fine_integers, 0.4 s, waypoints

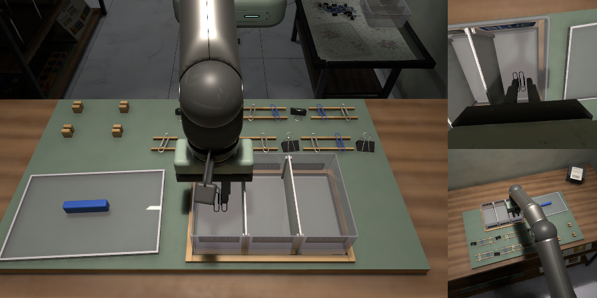R 723 25 39, -1 0 -100, 0 -100 0, 18. Camera 1021 41 519, -64 0 -77, 0 100 0
72277,2503,3854,-31390,17,86,1835

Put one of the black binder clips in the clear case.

71273,2001,10898,-31391,17,72,1835
